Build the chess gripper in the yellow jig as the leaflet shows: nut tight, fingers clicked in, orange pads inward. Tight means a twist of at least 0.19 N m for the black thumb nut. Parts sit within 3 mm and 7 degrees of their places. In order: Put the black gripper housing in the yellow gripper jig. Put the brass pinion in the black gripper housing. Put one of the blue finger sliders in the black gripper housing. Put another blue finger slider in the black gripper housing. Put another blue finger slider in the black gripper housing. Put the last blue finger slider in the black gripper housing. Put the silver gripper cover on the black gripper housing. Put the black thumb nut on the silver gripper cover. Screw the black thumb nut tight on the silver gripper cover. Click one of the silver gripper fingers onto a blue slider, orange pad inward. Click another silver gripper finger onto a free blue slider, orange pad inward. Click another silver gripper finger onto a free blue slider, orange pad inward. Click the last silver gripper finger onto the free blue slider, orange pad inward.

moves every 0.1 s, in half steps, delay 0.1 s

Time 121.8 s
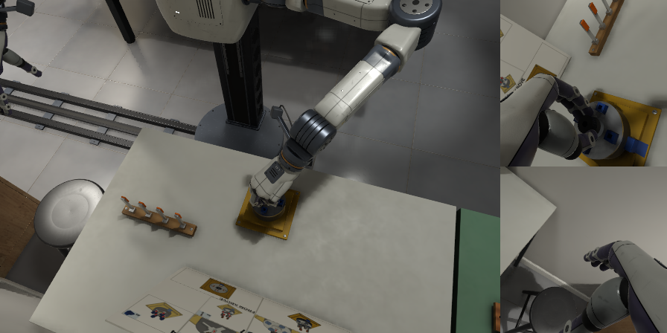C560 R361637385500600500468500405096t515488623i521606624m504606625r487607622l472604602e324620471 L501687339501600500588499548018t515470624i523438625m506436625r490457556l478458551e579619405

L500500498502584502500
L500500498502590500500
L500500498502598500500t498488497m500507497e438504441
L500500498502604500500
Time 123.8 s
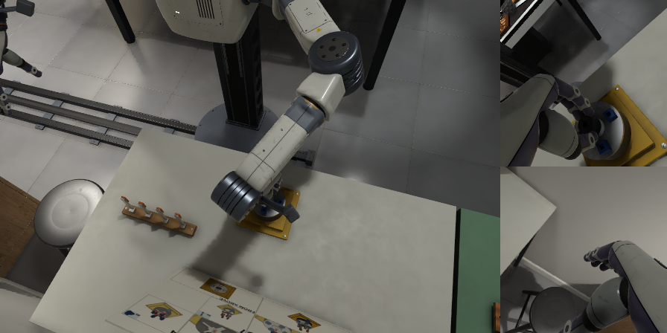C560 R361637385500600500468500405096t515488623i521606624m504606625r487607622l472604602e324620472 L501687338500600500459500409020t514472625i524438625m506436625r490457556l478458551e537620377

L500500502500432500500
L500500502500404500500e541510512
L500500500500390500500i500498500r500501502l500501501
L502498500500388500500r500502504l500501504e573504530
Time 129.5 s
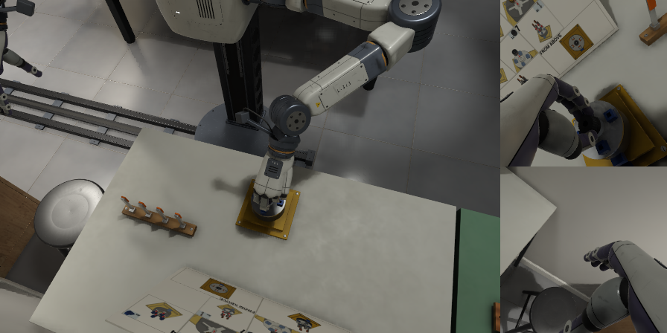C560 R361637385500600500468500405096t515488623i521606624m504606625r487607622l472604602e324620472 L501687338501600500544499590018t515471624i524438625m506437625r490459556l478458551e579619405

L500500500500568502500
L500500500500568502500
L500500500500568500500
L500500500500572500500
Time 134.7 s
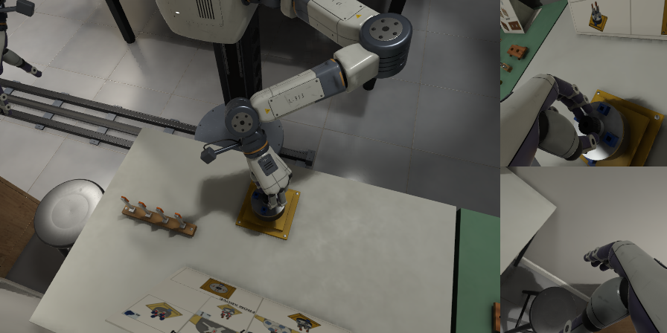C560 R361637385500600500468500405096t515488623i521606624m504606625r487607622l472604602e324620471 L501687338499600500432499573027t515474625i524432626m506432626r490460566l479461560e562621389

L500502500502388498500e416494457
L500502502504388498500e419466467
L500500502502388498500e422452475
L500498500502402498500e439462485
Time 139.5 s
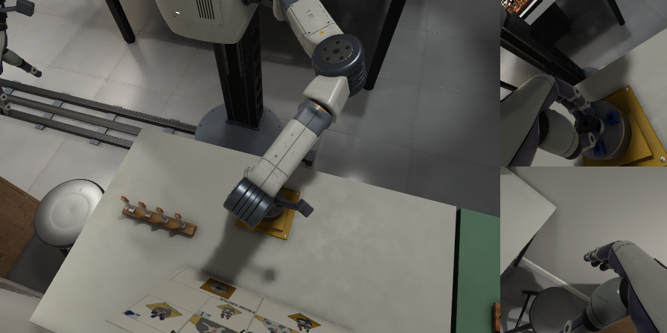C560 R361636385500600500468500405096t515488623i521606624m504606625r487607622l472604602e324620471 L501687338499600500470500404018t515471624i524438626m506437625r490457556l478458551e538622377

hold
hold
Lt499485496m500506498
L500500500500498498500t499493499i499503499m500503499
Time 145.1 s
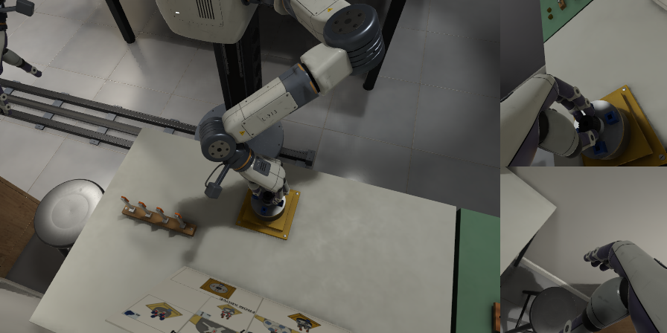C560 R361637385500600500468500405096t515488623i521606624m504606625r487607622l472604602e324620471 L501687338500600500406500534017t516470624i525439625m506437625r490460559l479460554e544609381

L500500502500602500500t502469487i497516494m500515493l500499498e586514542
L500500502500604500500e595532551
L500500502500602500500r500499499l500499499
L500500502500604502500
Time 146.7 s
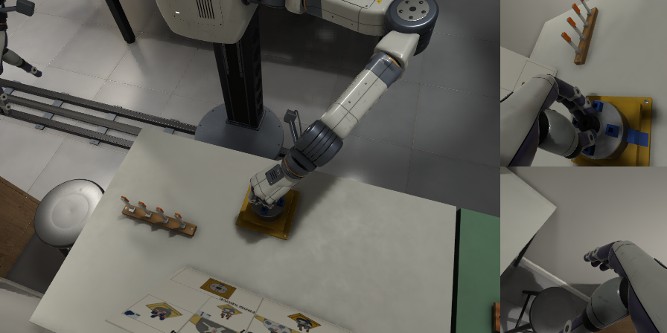C560 R361637385500600500468500405096t515488623i521606624m504606625r487607622l472604602e324620471 L501687339500600500597500525016t515469624i525439625m507437625r490457556l478458551e577621403

L500500498500594500500
L500500498500600500500e430504438
L500500500500604500500
L500500498500606498500e414498442
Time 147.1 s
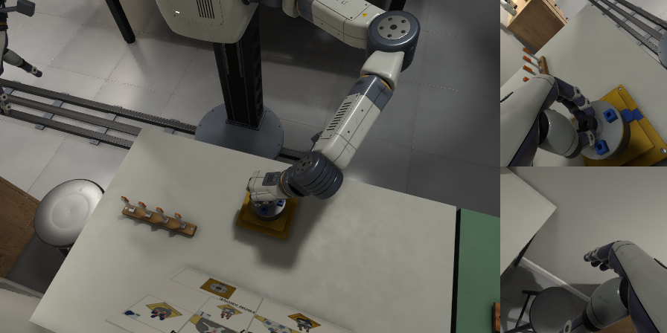C560 R361637385500600500468500405096t515488623i521606624m504606625r487607622l472604602e324620471 L501687338499600500590500456016t515469624i525439625m507437625r490457556l478458551e567623392

L500500498500604498500
L500498500500602498500
L500500500500594498500e429500468
L500500498498582498500
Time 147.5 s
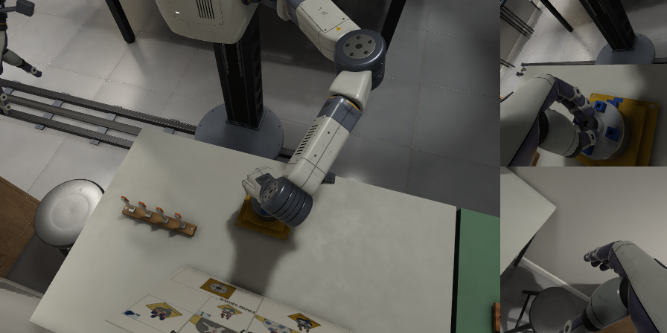C560 R361637385500600500468500405096t515488623i521606624m504606625r487607622l472604602e324620471 L501687338499600500535501406016t518470624i525439625m506438625r490457556l478458551e549623381

L500498498498570498500
L502498498498562498500e465488488
L502500498500552498500t495470487i496517493m499513494
L502500498500538498500
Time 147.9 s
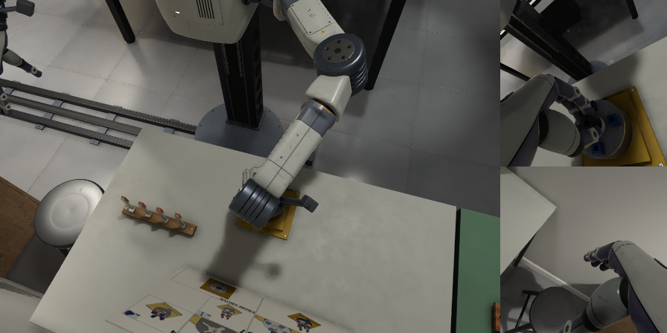C560 R361637385500600500468500405096t515488623i521606624m504606625r487607622l472604602e324620471 L501687338499600500485500401015t523468624i525438626m506439625r490457556l478458551e539622377

L502500498498520498500t492471487
hold
L502498498500502500500t490471488
hold
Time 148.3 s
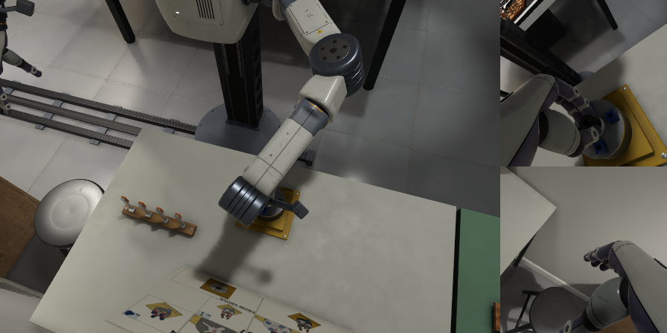C560 R361637385500600500468500405096t515488623i521606624m504606625r487607622l472604602e324620471 L501687338500600500473500404014t523468624i523437626m504439625r490457556l478458551e537622377

Lt489472488
L502498500498506500500
L502500498498526500500t487471487m501513494
L500500498500538500500
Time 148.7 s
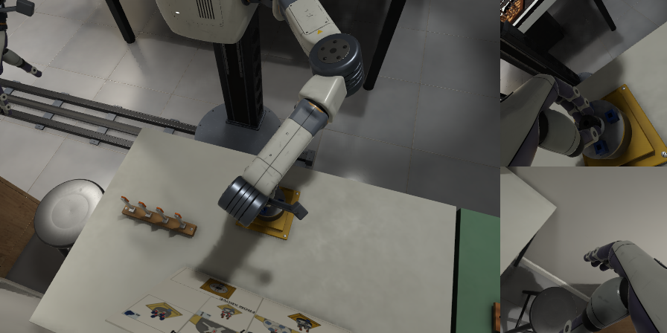C560 R361637385500600500468500405096t515488623i521606624m504606625r487607622l472604602e324620471 L501687338499600500469500405015t522468624i523438626m504439625r490457556l478458551e537621377

L500498500500526498500
Lt486471487
hold
hold
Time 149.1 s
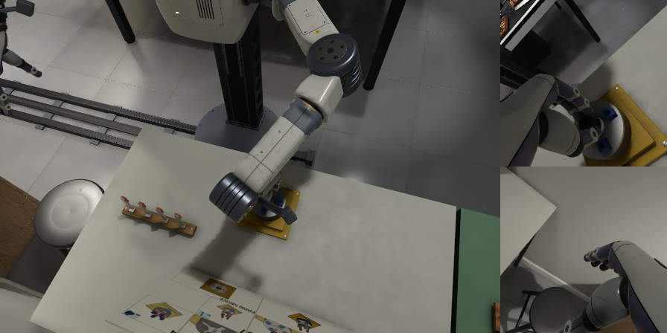C560 R361637385500600500468500405096t515488623i521606624m504606625r487607622l472604602e324620471 L501687338500600501456501410015t522468624i523438625m505439625r490457556l478458551e536621376

L500500500t492480493i499512496m501509496
Lt497495499i500503499m500502499
Lt500501500i500498500m500498500
L500496498t500503500i499496500m500496500
L500482498t498506500i499494500m500493500r500500501l500500501
L500470500t495511500i500490500m501489500r500502504e502482502
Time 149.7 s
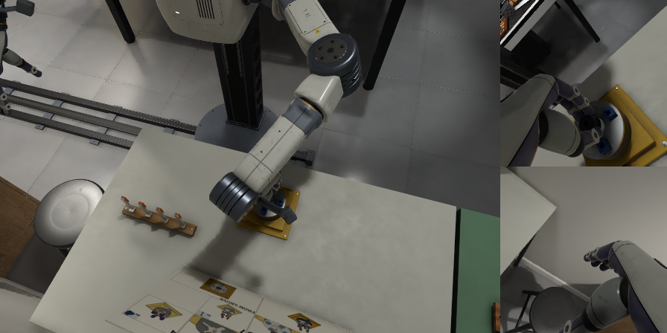C560 R361637385500600500468500405096t515488623i521606624m504606625r487607622l472604602e324620471 L501687338500600500455500411020t523470624i523435626m504436625r490457556l478458551e536621376

L500476502t494508500i501494500r500501503l501502505e502484502
Lt495504500m501496500r500502506l500501503e502494502
Lt497500500r500501505l501503504
Lm501502500r500500504l501502503
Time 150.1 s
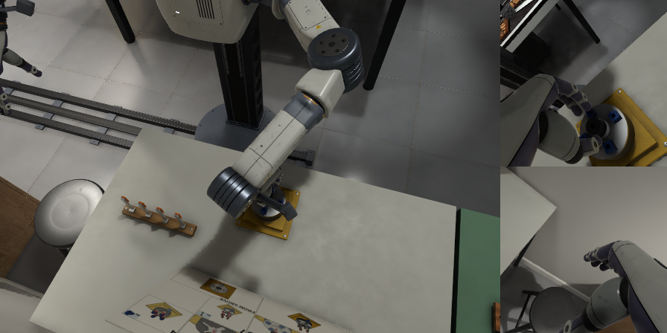C560 R361637385500600500468500405096t515488623i521606624m504606625r487607622l472604602e324620471 L501683338500600500455500411038t518479625i523427626m505426625r490459559l478460554e536618377

Lm501501500r500500502l500500501
Lt499503501i499495501m500505498r500501501l500499500
L500500500t499513502i497484502m499517487l500499500
Lt499525500i494475500m499527469r500501501l500500501
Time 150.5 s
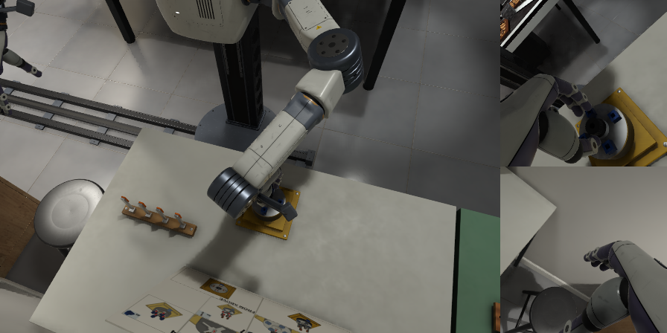C560 R361637385500600500468500405096t515488623i521606624m504606625r487607622l472604602e324620471 L501683338500600500455500411037t516480625i524426626m506429625r490460564l478461557e536618377

Lt500528498i493474497m500523460r500500501l501500502
Lt500521496i494483496m501511467r500499501
Lt500511498m501503483r500499501l501500502
Lm501501493
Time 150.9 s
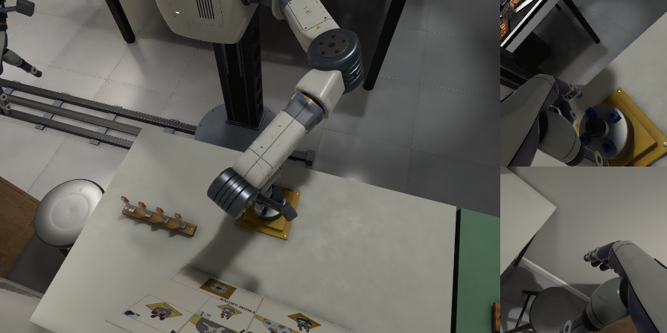C560 R361637385500600500468500405096t515488623i521606624m504606625r487607622l472604602e324620471 L501683338500600500455500411067t515508624i516397625m506457583r490460565l479461558e536619377

Li500499500m500499495
hold
Lm500499498
Lt500497501i500501501
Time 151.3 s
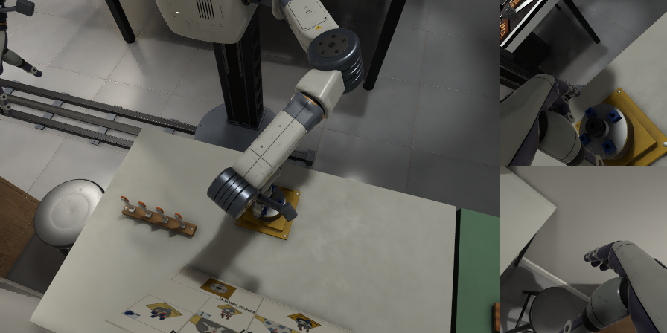C560 R361637385500600500468500405096t515488623i521606624m504606625r487607622l472604602e324620471 L501683338500600500455500411072t515512623i515394624m506456574r490460566l479461560e536619377

L492490499500488500500t500484501i500512502
L480476496500466500500i500512502
L469472493500446500500t500488498i500511500
L463480492500436500500t500492493e490498499
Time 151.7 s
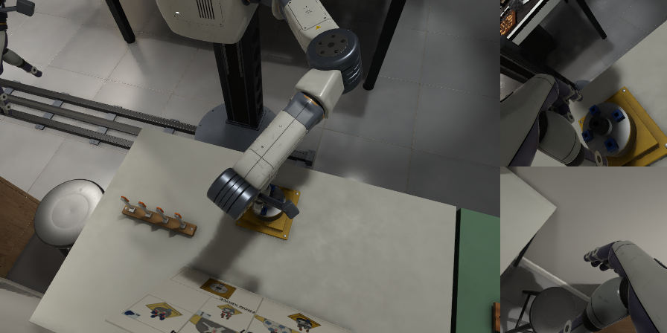C560 R361637385500600500468500405096t515488623i521606624m504606625r487607622l472604602e324620471 L499680338500600500466500406053t515499625i515407627m506456574r490460566l479461560e535618376

L459486491500430500500t501489486e494496499
L459488489500428502500t501490485i500506488
L459492491500428502500t501489489i500511482
L461494492500430500500t501490495i501510484
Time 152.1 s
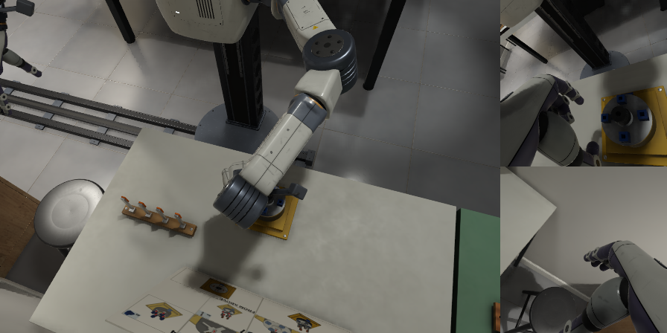C560 R361637385500600500468500405096t515488623i521606624m504606625r487607622l472604602e324620471 L491677336500600500509500400039t516488614i515411625m506456574r490460566l479461560e534618376

L461496492500430500500i502510492e527496509
L459496491498428502500t500498499i500499500e537494512
L459496491498428502500t500495498i500504498m500500499r500500499l500500499e541494514
L459498491500428502500t500500499i500505500m500501500r500501500l500501500e537490514
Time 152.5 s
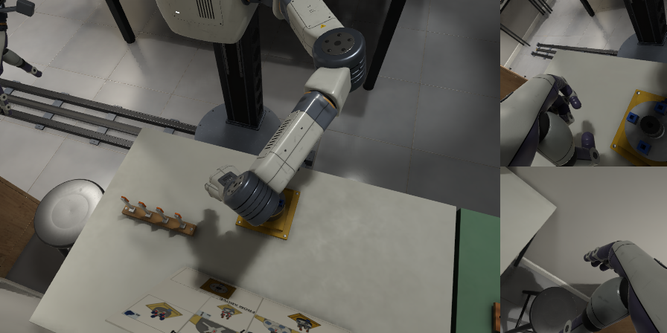C560 R361637385500600500468500405096t515488623i521606624m504606625r487607622l472604602e324620471 L481676334501600500564500423021t517477607i517425608m506456574r490460566l479461560e539618377

L459500491500428502500i501506499r500501500l500501500
L459502491498428502500i500501500m500500501r500500501l500500501
L459502491498430502500t501493499i501507498m500500498r500499498l500499498
L459504491498430500500t500500501i500501500m500499500r500499500l500499500e521474514
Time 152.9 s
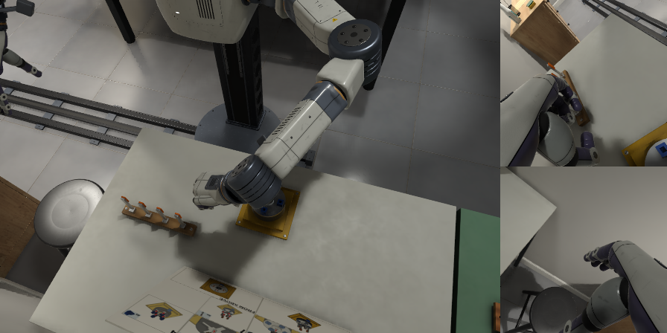C560 R361637385500600500468500405096t515488623i521606624m504606625r487607622l472604602e324620471 L472675332500600500594500467018t517476606i517429607m506457574r490460566l479462560e546616381

L459504491498428500500t500495499i501507498m500500499r500500499l501500499e511464511
L459504491498428500500t500503501i500498501m500500501r500500501l501500501e499452510
L458506493498430502500e483442506
L458508493498432500500l500500501e457428503
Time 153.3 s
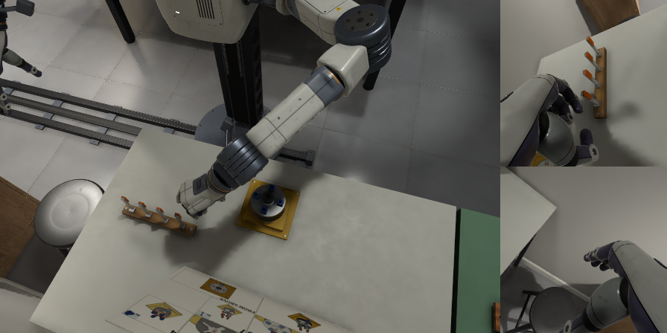C560 R361637385500600500468500405096t515488623i521606624m504606625r487607622l472604602e324620471 L463676329501600501598499520012t517473605i518434606m506457573r490460565l479461559e548609383

L462508494498436500500e437416505
L466508494498444500500e423416508
L472508495498452500500e416424511
L474510495500452500500e425452506
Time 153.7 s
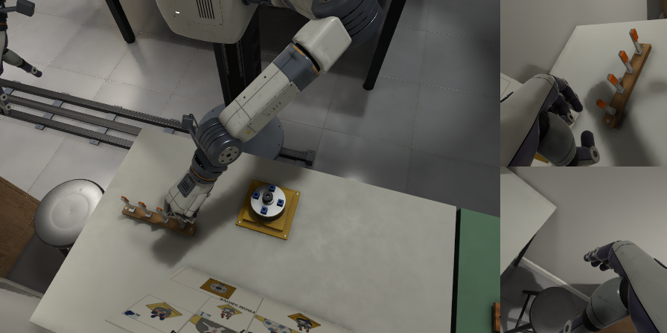C560 R361637385500600500468500405096t515488623i521606624m504606625r487607622l472604602e324620471 L455678328500600500579500562017t517475606i517431607m506457574r490460566l479461560e536593383

L472512495500450500500e438478499
L471514493500448500500e449500492
L471520493498454500500e457518485
L477530493498460500500e468530482
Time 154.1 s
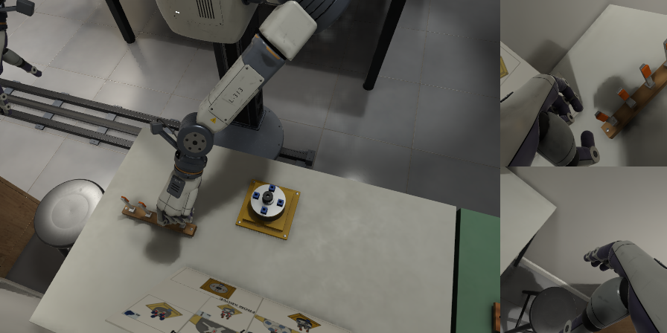C560 R361637385500600500468500405096t515488623i521606624m504606625r487607622l472604602e324620471 L449681327500600501551499586017t517475606i517431607m506457574r490460566l479461560e522587383

L484526496500472502500e477528485
L494514497e491514493
Le498504498
hold
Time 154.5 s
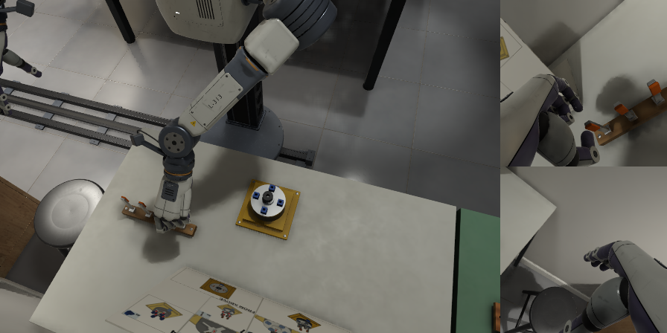C560 R361637385500600500468500405096t515488623i521606624m504606625r487607622l472604602e324620471 L446685326500600500533500594017t517475606i517431607m506457574r490460566l479461560e517592381

Lt500499500i500501500
L500504502t500495500i500505500
L500510502500498498500e505514494
L502516500i500505500e509522491
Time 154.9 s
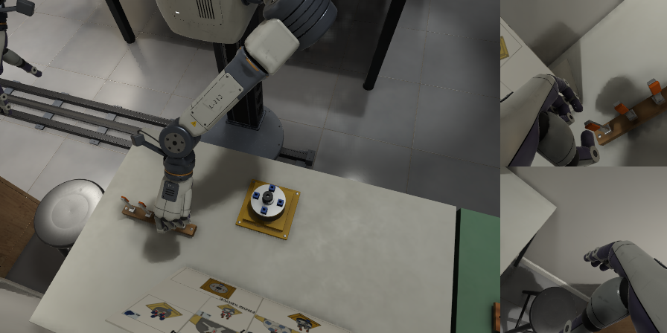C560 R361637385500600500468500405096t515488623i521606624m504606625r487607622l472604602e324620471 L446686326500600500533500594015t517474606i517433607m506457574r490460566l479461560e517592380

L502518498t500498500i500505500e509522491
L500516500e509520493
L500512500t500498500i500505500e509520493
L500506500t500497500i500505500e509514495
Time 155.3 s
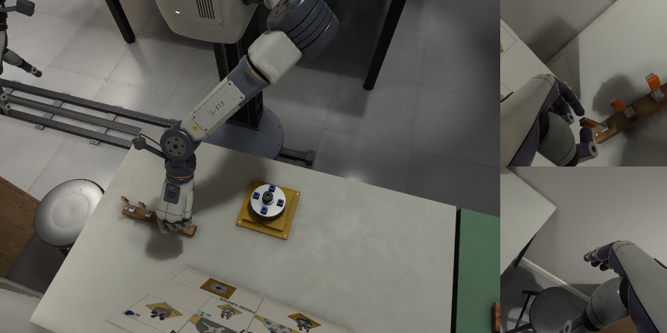C560 R361637385500600500468500405096t515488623i521606624m504606625r487607622l472604602e324620471 L446689326501600500532500595007t517470606i518439608m506457574r490460566l479461560e519597379

Lt500497500i500505500e504506498
L500502500t501496500i501505500
Li501505500
Lt500499500i500501500
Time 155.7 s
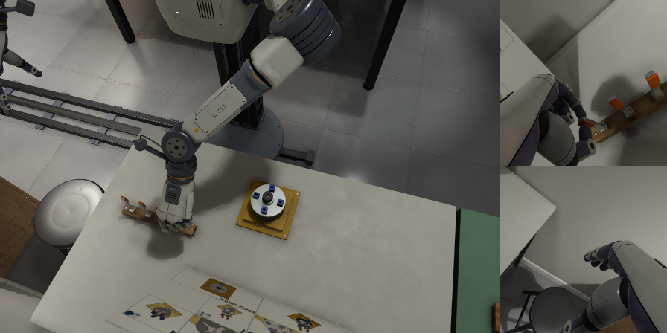C560 R361637385500600500468500405096t515488623i521606624m504606625r487607622l472604602e324620471 L446690326501600500532500595001t517467607i519444608m506457574r490460566l479461560e520599378

Lt500499498i500502498r500500499l500500499
L500496500t500496497i500504497m500500497r500500497l500500497
L500490500t501495497i501505497l501500497e510504499
L500482500i501505497m500500497r500500497e514504500
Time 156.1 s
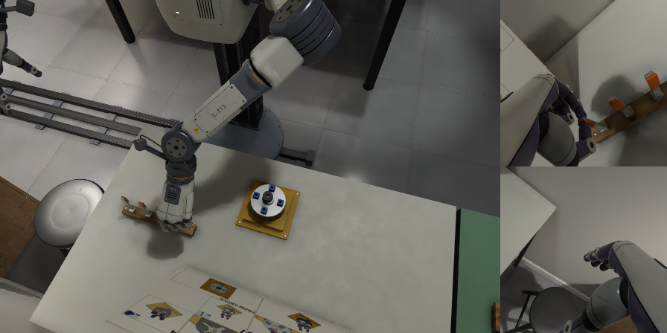C560 R361637385500600500468500405096t515488623i521606624m504606625r487607622l472604602e324620471 L446690326501600500532500595000t518466606i519445608m506457573r490460565l478461559e520599378

L500478502t500494498i501507497m500500497r500500497l501499498e514500502
L500480500m500500497l501500498e510500501
Lm500500497r500500497l500500498
Lm500500497r500500497l500500498
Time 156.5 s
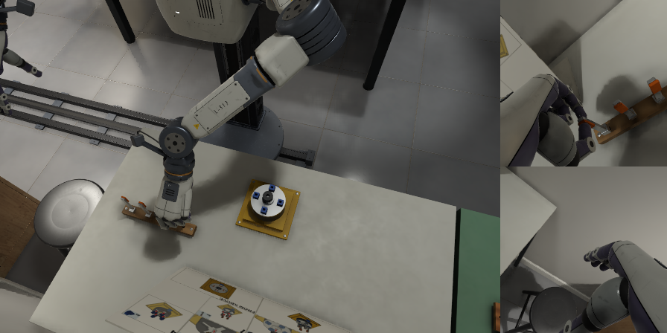C560 R361637385500600500468500405096t515488623i521606624m504606625r487607622l472604602e324620471 L446686326501600500532500595000t517465606i519446608m507456569r490460561l479460555e523599378

hold
Lm500500497r500499497l501501499
Lt501494497l501501500
hold
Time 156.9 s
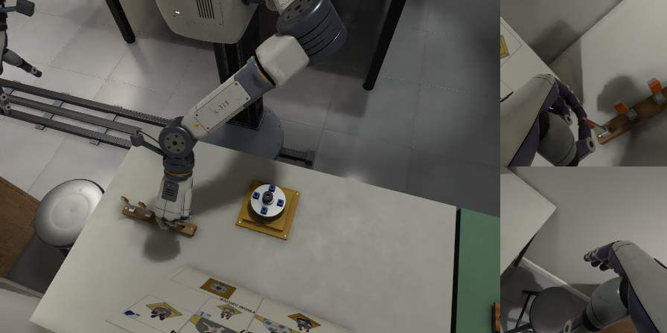C560 R361637385500600500468500405096t515488623i521606624m504606625r487607622l472604602e324620471 L446685326501600500532500595000t517465606i519446608m507456565r490459558l479461553e523600378

Ll501501501
hold
hold
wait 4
L512482503500490502500e518500502
